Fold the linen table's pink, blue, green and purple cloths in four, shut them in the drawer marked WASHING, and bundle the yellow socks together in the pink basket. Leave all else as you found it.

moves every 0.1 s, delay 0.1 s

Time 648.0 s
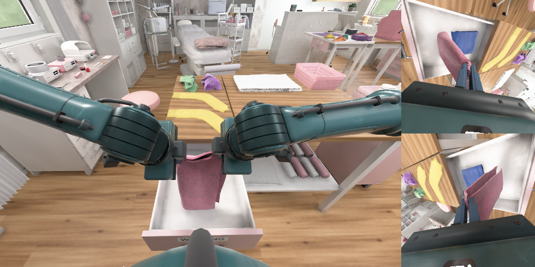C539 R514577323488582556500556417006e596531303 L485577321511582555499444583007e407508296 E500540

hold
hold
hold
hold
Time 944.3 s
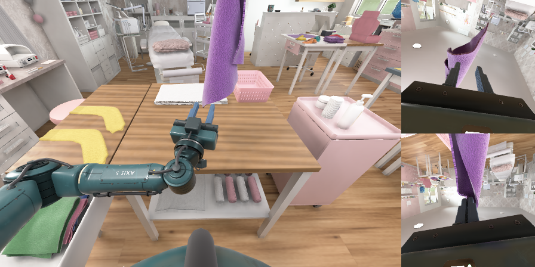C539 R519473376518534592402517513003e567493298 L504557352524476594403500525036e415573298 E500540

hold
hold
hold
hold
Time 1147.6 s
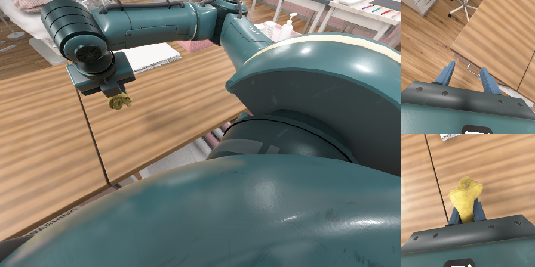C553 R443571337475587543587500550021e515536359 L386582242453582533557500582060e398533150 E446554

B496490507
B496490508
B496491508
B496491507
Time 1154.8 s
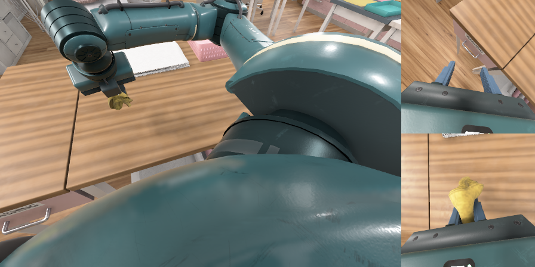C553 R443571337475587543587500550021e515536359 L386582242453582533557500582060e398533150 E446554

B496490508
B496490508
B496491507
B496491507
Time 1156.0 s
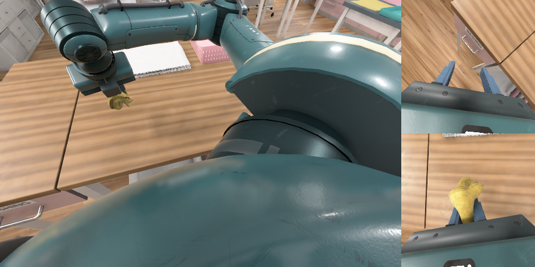C553 R443571337475587543587500550021e515536359 L386582242453582533557500582060e398533150 E446554

hold
B499499501
hold
B499497502
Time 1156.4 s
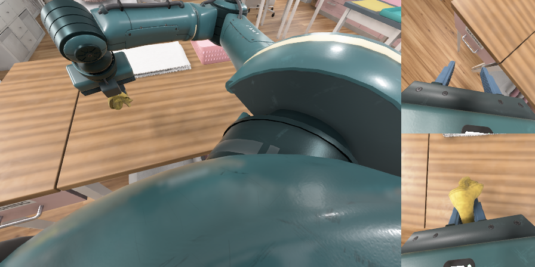C553 R443571337475587543587500550021e515536359 L386582242453582533557500582060e398533150 E446554

B498495504
B497493505
B496492506
B496490507
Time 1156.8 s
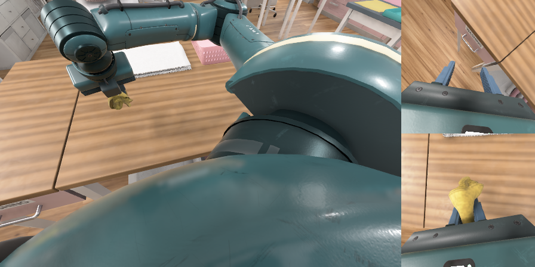C553 R443571337475587543587500550021e515536359 L386582242453582533557500582060e398533150 E446554

B496489508
B495488509
B494488510
B494486511
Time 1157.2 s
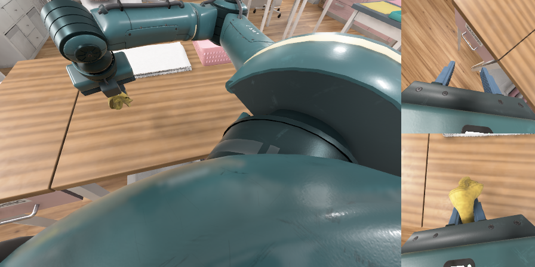C553 R443571337475587543587500550021e515536359 L386582242453582533557500582060e398533150 E446554

B494485511
B494485511
B493485512
B493484512
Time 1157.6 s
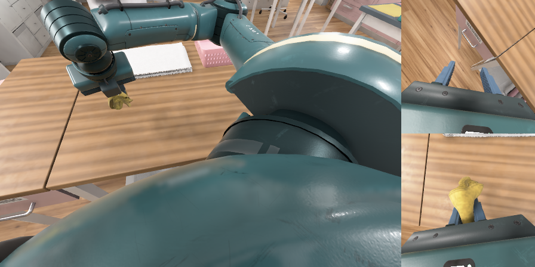C553 R443571337475587543587500550021e515536359 L386582242453582533557500582060e398533150 E446554

B493484512
B494484512
B494484512
B494485512
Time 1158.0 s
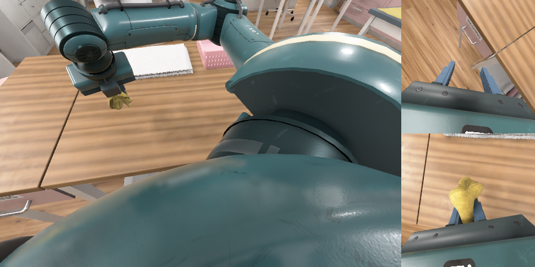C553 R443571337475587543587500550021e515536359 L386582242453582533557500582060e398533150 E446554

B493486511
B494486510
B494487510
B495488510
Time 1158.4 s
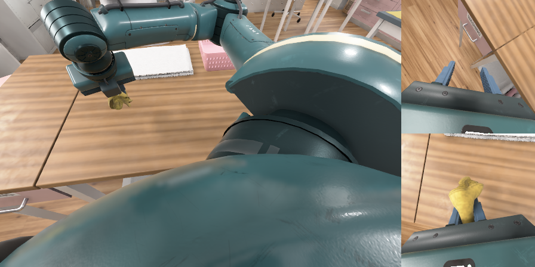C553 R443571336475587543587500550021e515536359 L386582242453582533557500582060e398533150 E446554

B495489509
B496490507
B497492506
B497493505
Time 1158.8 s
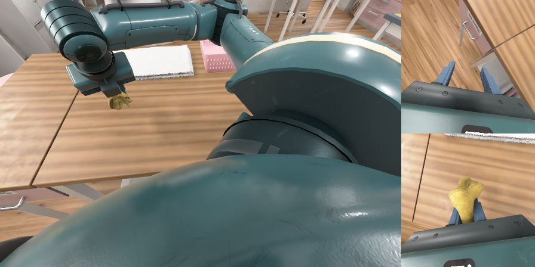C553 R443571336475587543587500550021e515536359 L386582242453582533557500582060e398533150 E446554

B497494504
B498496503
hold
hold
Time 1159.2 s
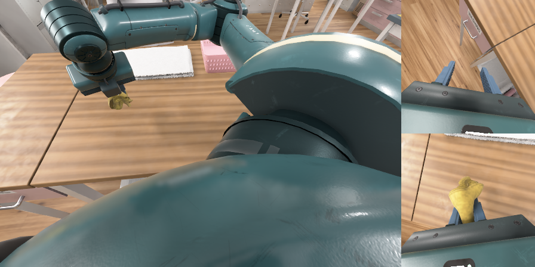C553 R443571336475587543587500550021e515536359 L386582242453582533557500582060e398533150 E446554

hold
hold
R507499507500500500500
R513498514500501500500
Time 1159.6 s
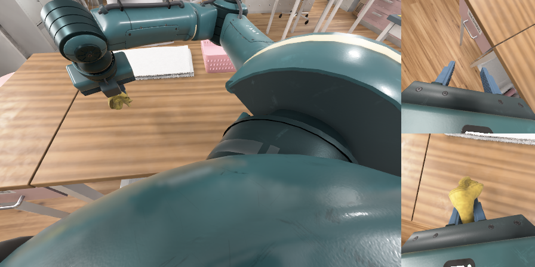C553 R444571338475587543587500550021e516536360 L386582242453582533557500582060e398533150 E446554

R521497521500502500500
R526497526500502500500
R528497529500503500500
R527497530500503499500
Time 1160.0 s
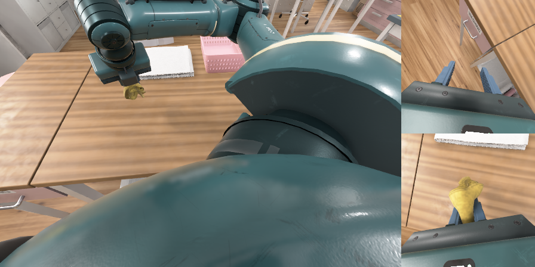C553 R454570348477587544589501546021e531536361 L386582242453582533557500582060e398533150 E446554

R527497530500503499500
R527497529500503500500
R528497530501503500500
R527498530501503500500
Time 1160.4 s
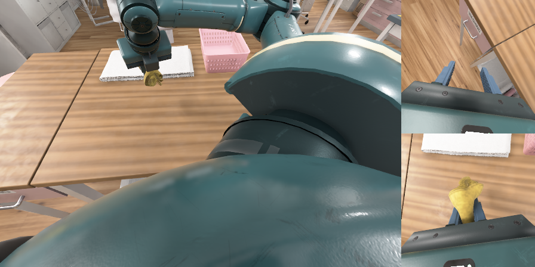C553 R465569361479587545591500542021e547535359 L386582242453582533557500582060e398533150 E446554

R527499530500503500500
R526499530500503500500
R526498531500503500500
R526499531500503499500
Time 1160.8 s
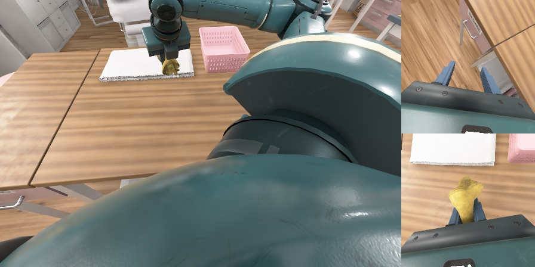C553 R476568374481587546593500537021e560534355 L386582242453582533557500582060e398533150 E446554

R526500530500503499500
R526500530501503500500
R526500530501504500500
R527500531500504500500
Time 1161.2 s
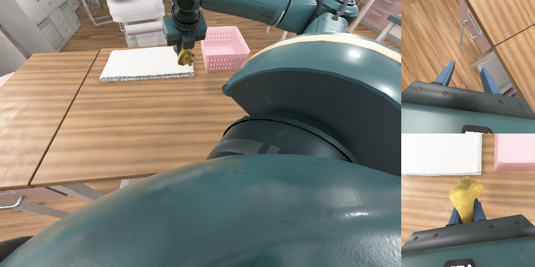C553 R487568388484587547595500532021e569533350 L386582242453582533557500582060e398533150 E446554

R526500531500504500500
R526500530500504500500
R526500530500504500500
R526501531501504500500
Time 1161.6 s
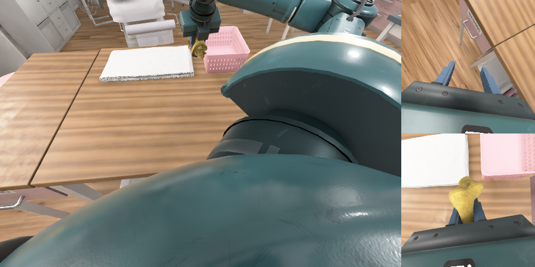C553 R498568401486587548596500527021e574532347 L386582242453582533557500582060e398533150 E446554

R526501531501504500500
R525501531500504499500
R524501532500504500500
R523501533500505500500
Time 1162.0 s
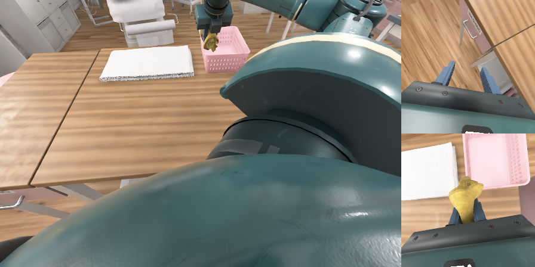C553 R508569415489587548598500522021e576532346 L386582242453582533557500582060e398533150 E446554

R522501533501505500500
R520501534501504499500
R519503535501504499500
R517505535500504500500
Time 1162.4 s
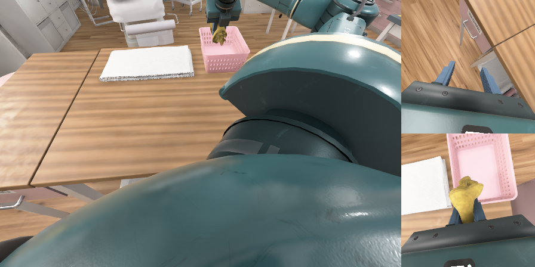C553 R517570430492587549599500516020e572533348 L386582242453582533557500582060e398533150 E446554

R516507535500504500500
R515509535501503500500
R513511535501503500500
R512512533501503500500
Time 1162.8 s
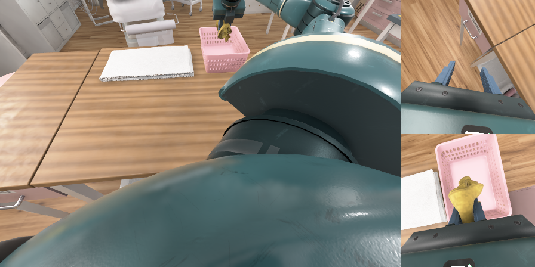C553 R523574445494587549599500511020e564535353 L386582242453582533557500582060e398533150 E446554

R508510527501503499500
R505507519
R502503510
R501501503500501500500e497495502
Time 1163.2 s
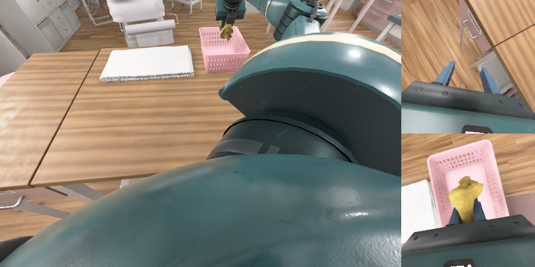C553 R526577454496587550600499509020e556537356 L386582242453582533557500582060e398533150 E446554

Re500495501
hold
hold
hold
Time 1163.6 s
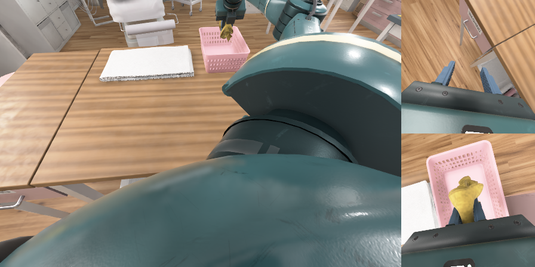C553 R526577454496587550600500509020e556535356 L386582242453582533557500582060e398533150 E446554

R500499500
R500499500500501500500
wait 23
R500501500
R499505502
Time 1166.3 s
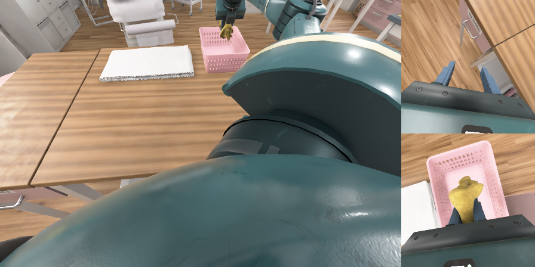C553 R525577454496587550600500508020e556535357 L386582242453582533557500582060e398533150 E446554

R498509503
R497513504
R497517505499500500500
R498519505
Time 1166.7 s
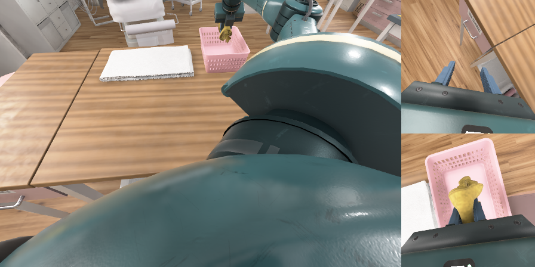C553 R525581455496587549600500508020e552537358 L386582242453582533557500582060e398533150 E446554

R497519504
R499519503500500500500
R500519503
R500519503
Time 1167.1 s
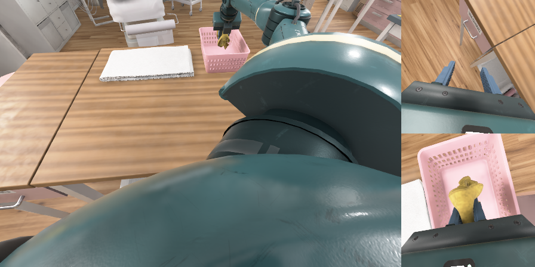C553 R524590457496587548600500509020e549540358 L386582242453582533557500582060e398533150 E446554

R500519503500500500500
R500519503
R500519502
R500515501
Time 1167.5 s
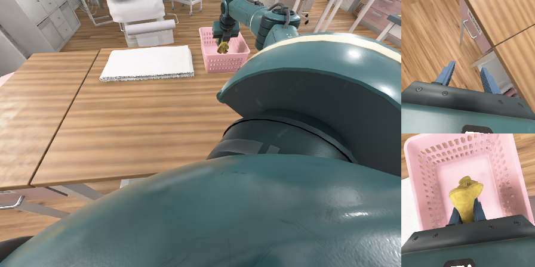C553 R524598458495587548600500509020e545543359 L386582242453582533557500582060e398533150 E446554

R500510501
R500505500
hold
hold
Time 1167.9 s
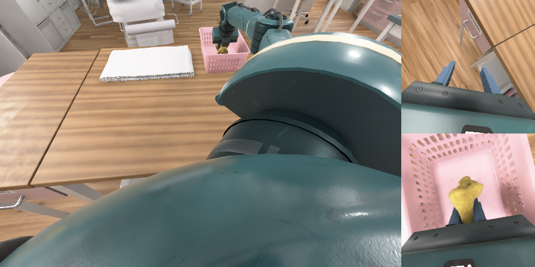C553 R523602458495587548600500509020e544544359 L386582242453582533557500582060e398533150 E446554

hold
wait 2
R499499501
hold
hold
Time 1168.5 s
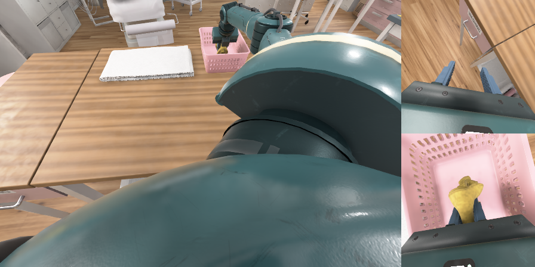C553 R523602458495587548600500509020e543544359 L386582242453582533557500582060e398533150 E446554

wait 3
R501502500
R501503500
R500504500
R500504500
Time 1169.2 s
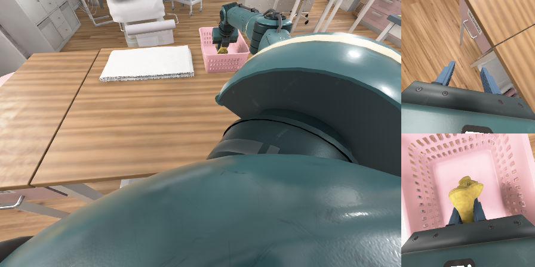C553 R523603458495587548600500509020e543545359 L386582242453582533557500582060e398533150 E446554

R500505500
R500505500500500500500
R500506500
R500506500
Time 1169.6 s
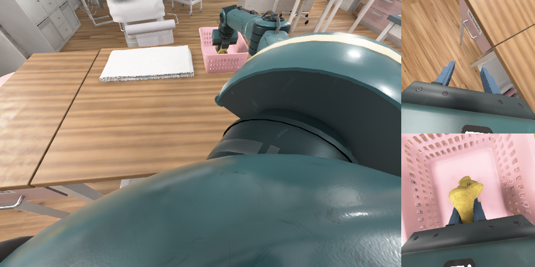C553 R523605458495587548600500509020e542546359 L386582242453582533557500582060e398533150 E446554

R500505500
R501505501
R501505501
R500505500
